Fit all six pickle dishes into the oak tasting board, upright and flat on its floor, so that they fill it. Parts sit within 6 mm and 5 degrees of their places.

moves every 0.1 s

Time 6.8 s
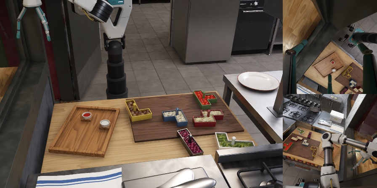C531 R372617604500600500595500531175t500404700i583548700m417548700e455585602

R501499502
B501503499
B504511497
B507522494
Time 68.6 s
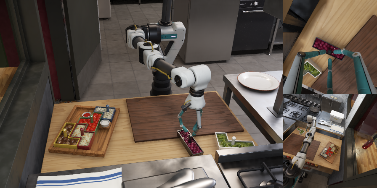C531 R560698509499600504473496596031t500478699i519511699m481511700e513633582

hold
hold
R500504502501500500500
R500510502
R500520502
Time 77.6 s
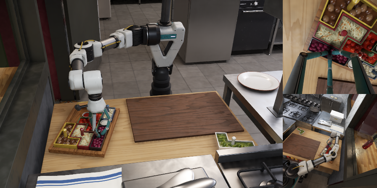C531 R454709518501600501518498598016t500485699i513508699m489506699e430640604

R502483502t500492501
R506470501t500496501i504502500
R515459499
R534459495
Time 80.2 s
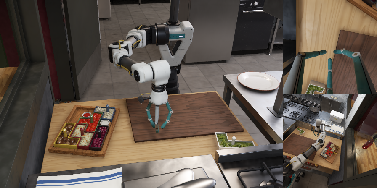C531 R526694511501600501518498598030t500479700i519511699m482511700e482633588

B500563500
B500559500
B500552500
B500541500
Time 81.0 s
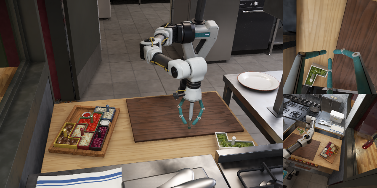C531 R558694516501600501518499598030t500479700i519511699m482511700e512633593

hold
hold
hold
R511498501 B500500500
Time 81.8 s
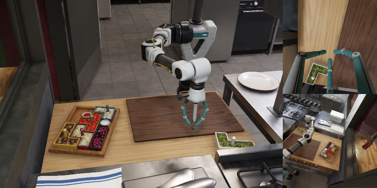C531 R565694515501600501518499598030t500479700i519511699m482511700e519633591

R578498491495500500500
R584498490495500499500
R585499490495500499500
R581502490495500499500t500499500
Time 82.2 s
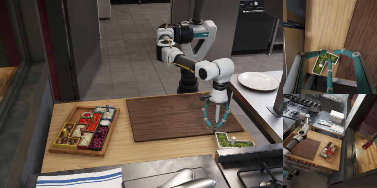C531 R590694511502600496518503598030t500479700i519511699m482511700e539632588

R573506491
R555510494497500500500
R537513497
R519510499498500500500
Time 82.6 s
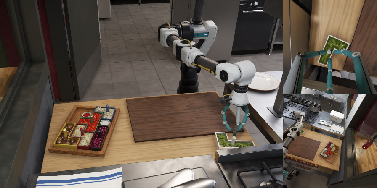C531 R609697508502600494518506598030t500478700i519511699m482511700e561633589

R508506500
hold
hold
hold
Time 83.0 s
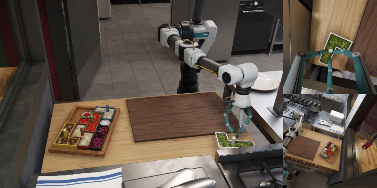C531 R611699507502600493518507598030t500478700i519511699m482511700e564634590

hold
hold
R500499503
R499499504
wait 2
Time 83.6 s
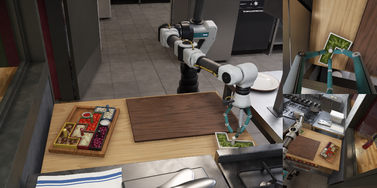C531 R611699507502600492518507598030t500478700i519511699m482511700e563634589

hold
R500499503
hold
hold
R497504503
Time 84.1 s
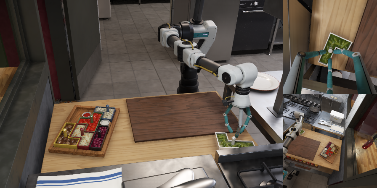C531 R611699507502600493518507598030t500478700i519511699m482511700e562634589

R495510503
R495520502501500500500
R497528501
R500529501
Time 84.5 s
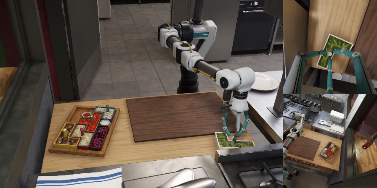C531 R609705507502600493518506598030t500478700i519511699m482511700e561637589

R501525501
R501515501
hold
hold
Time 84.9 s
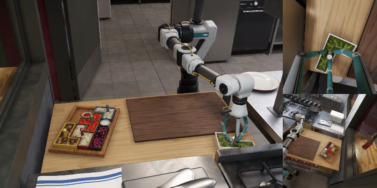C531 R610711507502600494518506598030t500478700i519511699m482511700e562640589

hold
hold
Rt500506500i496498500m504497500
hold
Rt500506500i496498500m504497500
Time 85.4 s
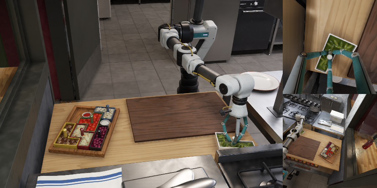C531 R610711507502600494518506598021t500484700i515509699m485508700e562640589

Rt500506500i496498500m505498500
Rt500506500i496498500m505498500
Rt500506500i496498500m505498500
Rt500501500i496498500m504497500
Rt500503499i498499499m502498499
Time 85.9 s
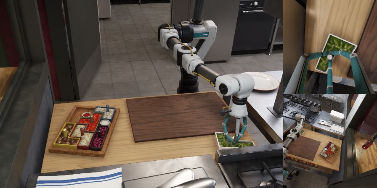C531 R610711507502600493518506598009t500490700i510506699m491506700e562640589

R500499503t500511496i489493495m512493495
Rt500519492i479488490m521488490
Rt500524490i473484487m527484486
hold
Rt500521491m527484486
hold
R500495503
R500492503
R500485503
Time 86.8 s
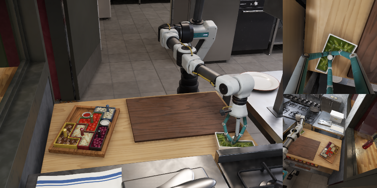C531 R610711507502600494518506598008t500491699i510506699m491505699e561640589

R500478503
R500475503
R500476503
R500482503
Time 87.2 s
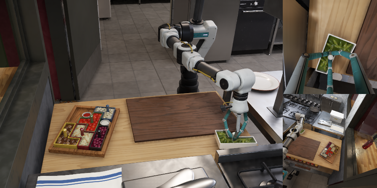C531 R609704507502600493518506598008t500491699i510507699m492506699e561637589

hold
hold
Rt500520492i473483486m527484486
hold
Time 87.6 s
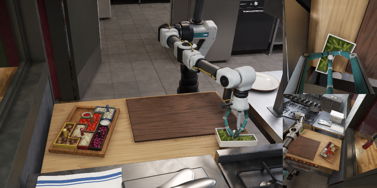C531 R609702507502600494518506598008t500491699i510507699m492506699e562636589

hold
R500489503
R499479505
R491462508
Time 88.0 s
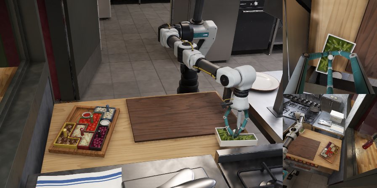C531 R609700507502600494518506598008t500491699i510507699m492506699e562635589

R480452513500501500500
R457456518500504500500
R437469524501508500500
R421483528501513500500
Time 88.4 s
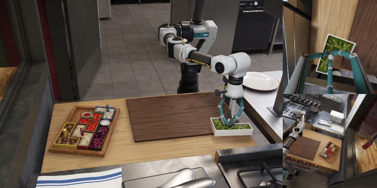C531 R602689510502600493520506598008t500491699i510506699m492506699e546629588

R414492530502518500500
R413495531502522500500
R413497531502525500500
R413498530502526501500
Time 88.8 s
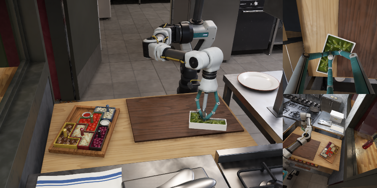C531 R573686519501600493541505591008t500491699i510506699m492506699e516629592

R413498530502526501500
R413498529502527501500
R413497530502527500500
R413497529502527500500
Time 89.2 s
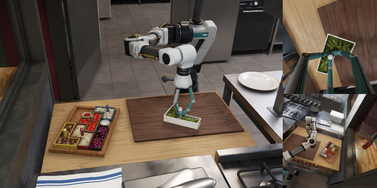C531 R545686528499600495565505576008t500491699i510506699m492506699e493631603

R413497529502526500500
R413498529502526500500
R413498529502527500500e453505544
R413498529502527500500e457504545
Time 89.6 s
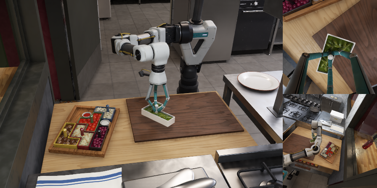C531 R518686537499600496584503554008t500491699i510506699m492506699e476633616

R413498530502527500500
R413498530502526500500
R413498529502526500500t500519493i472483486
R412497529501527499500
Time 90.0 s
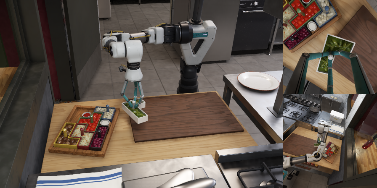C531 R490686546499600499596502528008t500491699i510506699m492506699e464634630

R413497529501527499500
R413497529501527499500
R413498529501526500500
R413498529501526500500
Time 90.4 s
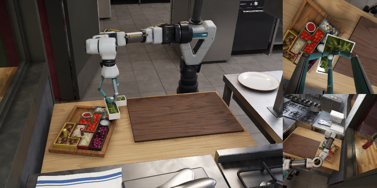C531 R466686553500600500600500503008t500491699i510506699m492506699e457636641

R413498530501525500500
R413500530500521500500
R415505529500516500500
R423517526500511500500
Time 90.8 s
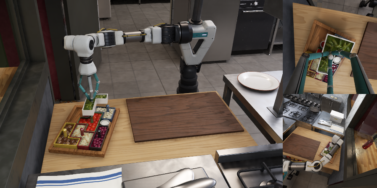C531 R436687563501600500597499476008t500491699i510506699m492506699e454637648

R436527522i471484485m526483486
R458532516
R478529510
R492519505
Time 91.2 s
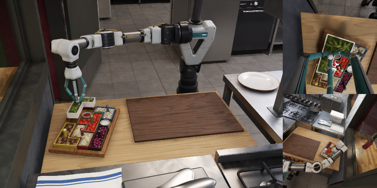C531 R419696569502600501596498471008t500491699i510506699m492506699e453639650

R499509502
R501502501500500501500
hold
hold
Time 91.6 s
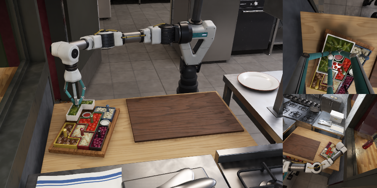C531 R418699569501600501596499471008t500491699i510506699m492506699e453640651

R502498502
hold
R502498501500501500500
R501498500501503499500
R501499499502504499500
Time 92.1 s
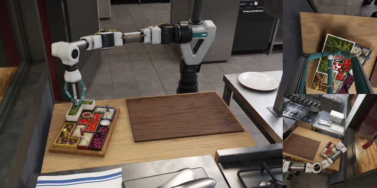C531 R418700569501600501595499469008t500491699i510506699m492506699e453640651

R501501499502505499500
R502504499502504499500
R502507501
R502511501
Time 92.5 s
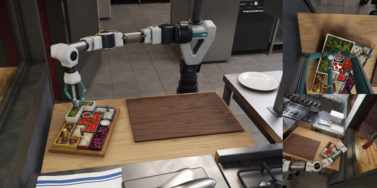C531 R418702568502600503594499465008t500491699i510506699m492506699e454640648

R501515502
R501516502
R501516502e501501496
R502513502
